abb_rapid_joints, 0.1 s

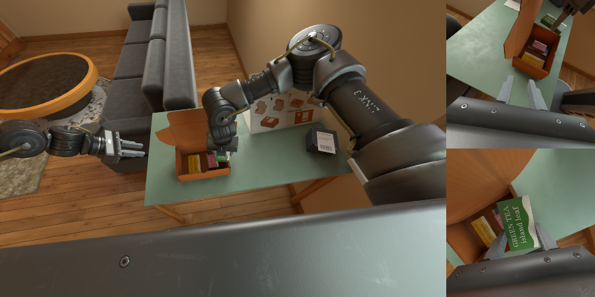R joints 92 1 -115 104 -69 -13 24, 458 -42 128, 17 -4 -99, -19 -98 0, 57. L joints 85 68 -113 113 -26 10 -118, 473 280 179, 22 -67 -71, -95 -32 1, 30. Torso joints 786. Base. Head -6 58. Camera 119 -7 707, 53 -5 -85, -10 -99 0
T_ROB_R: MoveAbsJ [92.0,0.9,-115.3,104.4,-69.1,-13.1,23.8], vmax, fine, tool0;
T_ROB_R: g_MoveTo 56.8;
T_ROB_L: MoveAbsJ [85.4,67.8,-112.6,113.4,-26.4,10.3,-118.2], vmax, fine, tool0;
T_ROB_L: g_MoveTo 29.9;
Set_torso [786.0];
Set_base [0.0,0.0,0.0];
Set_head [-5.9,58.0];

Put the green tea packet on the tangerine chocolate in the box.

T_ROB_R: MoveAbsJ [91.8,-8.6,-115.6,95.4,-66.9,-10.4,15.7], vmax, fine, tool0;
T_ROB_R: g_MoveTo 54.9;
T_ROB_L: MoveAbsJ [85.3,67.8,-112.6,113.4,-26.2,10.4,-118.3], vmax, fine, tool0;
